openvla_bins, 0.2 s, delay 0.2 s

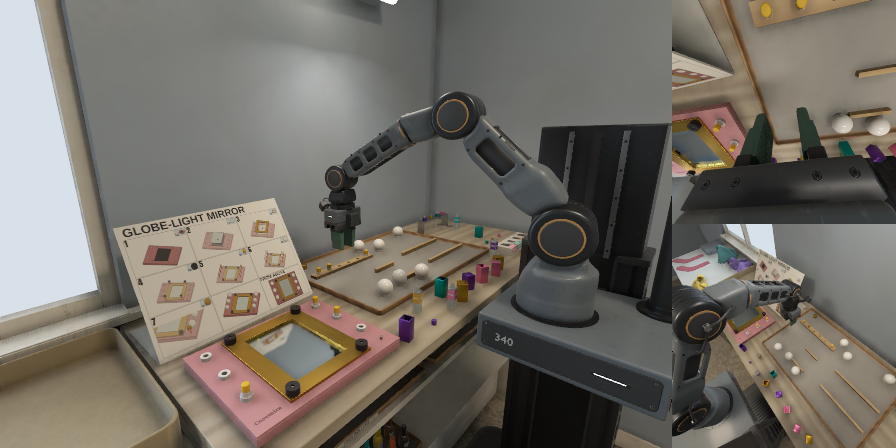R 21 55 1014, 3 97 24, 72 -19 67, 32. Base. Camera 450, -3 -97 -25

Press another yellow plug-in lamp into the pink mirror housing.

141 119 162 128 128 128 87 128 128 128
